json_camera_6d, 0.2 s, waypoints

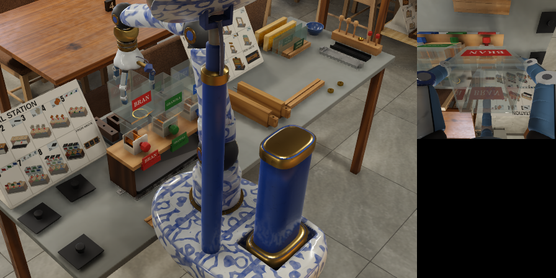R -242 -158 1728, -1 77 63, -95 18 -24, 109, tips 0 -64 147, 55 31 146, -52 31 147. Base. Camera 1342, 1 -79 -62
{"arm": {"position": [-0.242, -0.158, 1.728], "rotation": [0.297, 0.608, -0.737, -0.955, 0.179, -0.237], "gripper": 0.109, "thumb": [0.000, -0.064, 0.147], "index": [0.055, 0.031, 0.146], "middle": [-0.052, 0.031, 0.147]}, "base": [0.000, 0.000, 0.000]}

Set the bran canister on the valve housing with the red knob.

{"arm": {"position": [-0.242, -0.155, 1.730], "rotation": [0.289, 0.609, -0.739, -0.957, 0.174, -0.231], "gripper": 0.094, "thumb": [0.000, -0.039, 0.146], "index": [0.019, 0.008, 0.140], "middle": [-0.019, 0.014, 0.142]}, "base": [0.000, 0.000, 0.000]}
